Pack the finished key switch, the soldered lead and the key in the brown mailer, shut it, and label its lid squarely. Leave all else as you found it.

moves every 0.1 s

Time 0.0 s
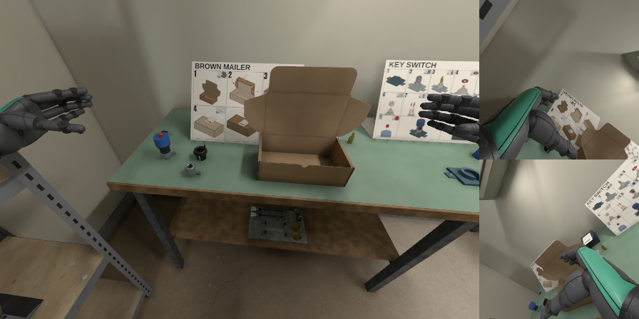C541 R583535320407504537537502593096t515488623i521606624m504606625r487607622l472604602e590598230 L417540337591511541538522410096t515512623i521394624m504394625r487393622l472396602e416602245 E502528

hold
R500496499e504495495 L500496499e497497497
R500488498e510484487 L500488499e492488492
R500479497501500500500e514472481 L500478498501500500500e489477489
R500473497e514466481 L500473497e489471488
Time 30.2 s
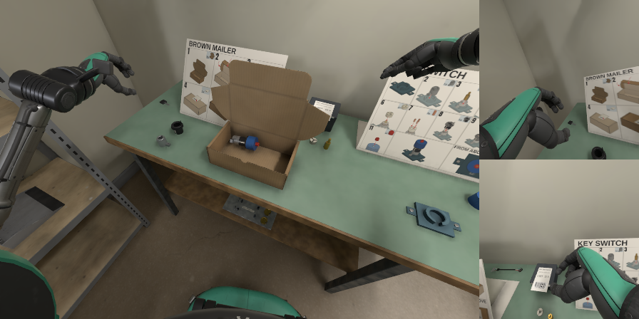C550 R594556372445573540560502580009t515530624i515564625m506544574r490540566l478539559e617538245 L419562375521576561527556422040t515480624i523426625m506426625r490460566l479461560e390582258 E509543

B532466582
B532467579
B529469574
B527472567
B523476558
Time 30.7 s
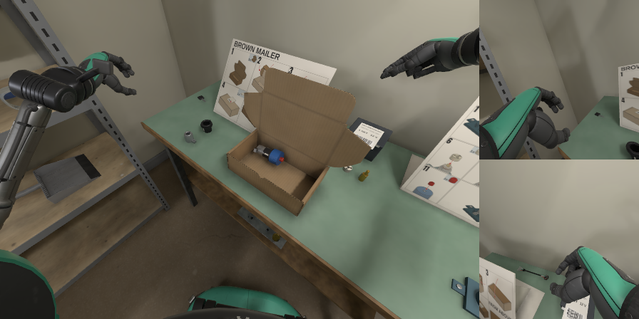C550 R594557372444573539560502580009t515530624i515564625m506544574r490540566l478539559e616538246 L419562375521576561526556422040t515480624i523426625m506426625r490460566l479461560e389581257 E509543

B519480548
B513485536
B508490523
hold
hold
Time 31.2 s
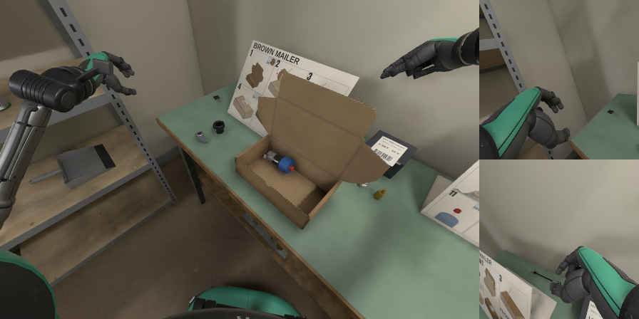C550 R594557371444573539560502580009t515530624i515564625m506544574r490540566l478539559e617538249 L419562375521576561526556421040t515480624i523426625m506426625r490460566l479461560e390581256 E509543

hold
hold
hold
hold
hold
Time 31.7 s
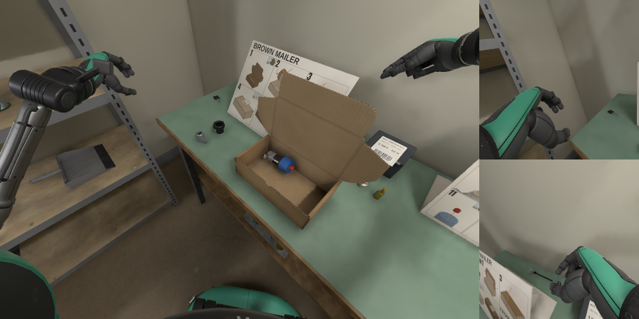C550 R594557372445573540560502580009t515530624i515564625m506544574r490540566l478539559e617538249 L419562375521576561527556422040t515480624i523426625m506426625r490460566l479461560e390581256 E509543

hold
hold
R500502500e500505500 L500502500
R500509501e499516502 L500508501e505512502
R500517501e499527504 L500516501e508522503
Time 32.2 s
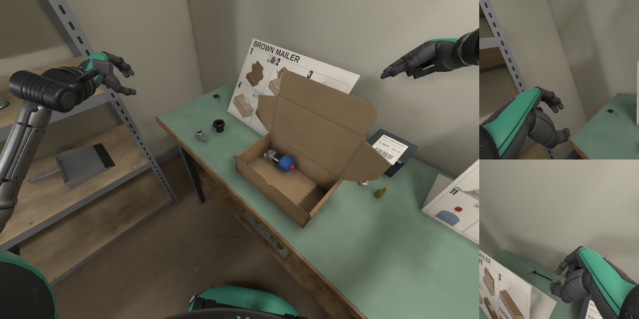C551 R594557371445573540560502580009t515530624i515564625m506544574r490540566l478539559e617539249 L419562374521576561527556421040t515480624i523426625m506426625r490460566l479461560e391581256 E509543

R500523501499500500500e500534504 L500522501499500500500e508529503
R500528501e500538504 L500527501e507532502
R499528501e501537504 L500528501e507532502
R499525500e501534503 L500525500e505530502
R500521500e502531503 L500521499e503527503
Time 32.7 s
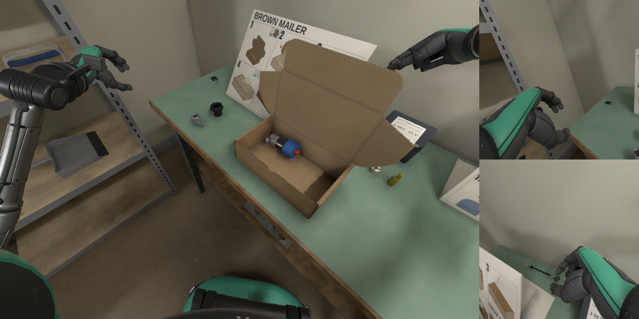C554 R593558366445574539560502580009t515530624i515564625m506544574r490540566l478539559e617544246 L418563369521577561527555421040t515480624i523426625m506426625r490460566l479461560e394584251 E509543

R500521500e502530503 L500521499e502527503
R500523500e502532504 L500523500e503528503
R500524500e502532503 L500523501e503528504
R500522500e502531504 L500521500e503528504
R500519500e502530504 L500519500e502527505
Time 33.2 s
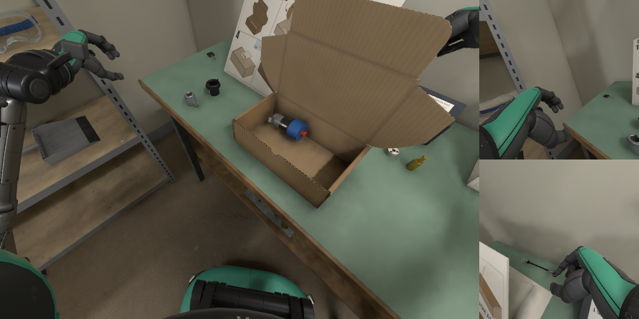C557 R592555361445574539560502580009t515530624i515564625m506544574r490540566l478539559e617547242 L417560363521577561527555421040t515480624i523426625m506426625r490460566l479461560e394585246 E509543

R500519499e502530504 L500520499e502527505
R500519500e502531504 L499520499e502528505
R500519500e502533505 L499520499e503529505
R500517499e501534506 L500517500e503529508
R500510498e501531507 L500510499e501525510
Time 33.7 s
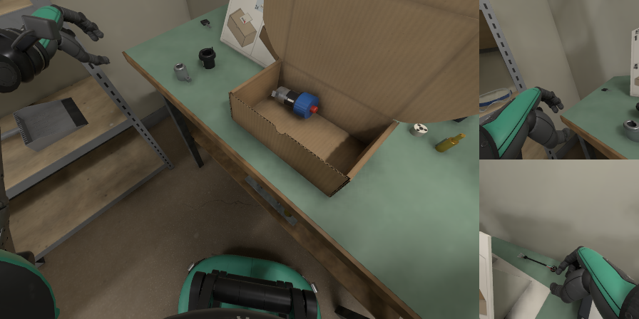C561 R591549353445574539559502580009t515530624i515564625m506544574r490540566l478539559e617546236 L416554355521577561527555421040t515480624i523426625m506426625r490460566l479461560e394582241 E509543

R499502498e499521506 L500502498501500500500e502516507
R499497499501500500500e499508503
Re499501500
R500501499
hold
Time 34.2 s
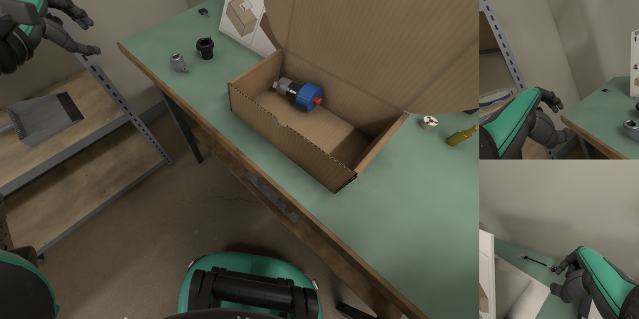C562 R590545351445573540559501580009t515530624i515564625m506544574r490540566l478539559e616548237 L416550353520576562527556422040t515480624i523426625m506426625r490460566l479461560e395583242 E509543

L500502501
Re503494497
Re507484494
Re508478492
Re507478492
